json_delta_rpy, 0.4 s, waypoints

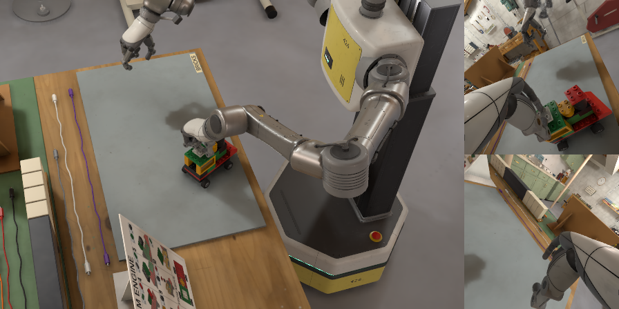R 685 -232 162, 0 0 -100, 91 42 0, 34, tips 14 16 125, 16 86 126, 7 47 80, -11 44 71. L 587 133 131, -1 0 -100, -55 84 0, 6, tips 17 -35 122, 18 -65 124, 7 -48 71, -11 -45 63. Base. Camera 900 1288 1518, -22 -61 -76, -96 29 4

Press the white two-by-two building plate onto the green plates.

{"right": {"position": {"x": -0.1, "y": 0.1, "z": 0.1}, "thumb": {"thumb_x": 0.3, "thumb_y": 0.6, "thumb_z": -0.6}, "index": {"index_x": -0.6, "index_y": -0.4, "index_z": 0.6}, "middle": {"middle_x": 0.0, "middle_y": 0.0, "middle_z": 0.1}, "ring": {"ring_x": 0.0, "ring_y": 0.4, "ring_z": -0.6}}, "left": {"position": {"x": -0.4, "y": -1.4, "z": 0.2}, "grip": 0.00, "thumb": {"thumb_x": 0.0, "thumb_y": -3.3, "thumb_z": -0.9}, "index": {"index_x": 1.0, "index_y": 3.8, "index_z": -1.9}, "middle": {"middle_x": 0.0, "middle_y": 0.0, "middle_z": -0.1}, "ring": {"ring_x": 0.0, "ring_y": -0.3, "ring_z": 0.8}}}
